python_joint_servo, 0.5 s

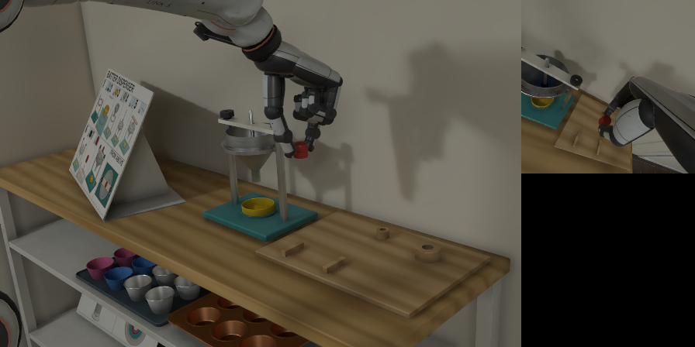R joints -31 9 94 -27 48 12, 619 310 214, 0 0 -100, 97 25 0, 9, tips 21 44 176, 22 86 178, 9 63 89, -15 60 80, -31 59 72. Torso joints 490. Camera 171 -675 539, 33 88 -33, 92 -37 -8
arm.servo_j([-0.532, 0.159, 1.649, -0.478, 0.837, 0.206])
arm.gripper.move(0.009)
arm.move_thumb(0.021, 0.044, 0.176)
arm.move_index(0.022, 0.086, 0.178)
arm.move_middle(0.009, 0.063, 0.089)
arm.move_ring(-0.015, 0.060, 0.080)
arm.move_little(-0.031, 0.059, 0.072)
torso.move(0.490)

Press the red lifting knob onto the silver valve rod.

arm.servo_j([-0.738, 0.295, 1.364, -0.683, 1.096, 0.384])
arm.gripper.move(0.000)
arm.move_thumb(0.025, 0.074, 0.165)
arm.move_index(0.027, 0.056, 0.166)
arm.move_middle(0.009, 0.063, 0.090)
arm.move_ring(-0.014, 0.060, 0.080)
